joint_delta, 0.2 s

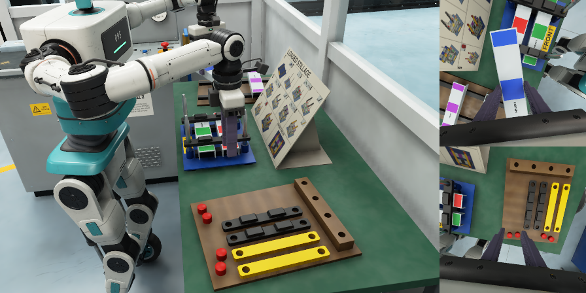R joints 103 47 -95 91 -81 94 26, 500 -261 1037, 0 0 -100, 32 -95 0, 41. L joints 95 63 -80 122 99 -100 9, 372 262 1038, 0 0 -100, -78 -63 0, 56. Torso joints 399. Base. Camera 588 -1027 1539, -12 83 -55, 99 12 -4

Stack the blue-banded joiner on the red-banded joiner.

R500502500502500500499500 L501498501499500499501490 B500500438
